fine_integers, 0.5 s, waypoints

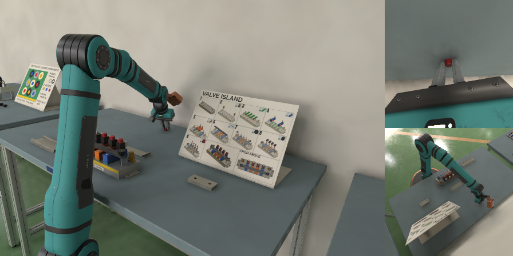R 827 97 20, 46 6 -88, -13 99 0, 17. Camera -385 -568 469, 88 37 -31, 40 -92 4
82659,9687,2012,-1683,26493,405,1691

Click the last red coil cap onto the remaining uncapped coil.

70502,12104,14653,250,26517,-70,805
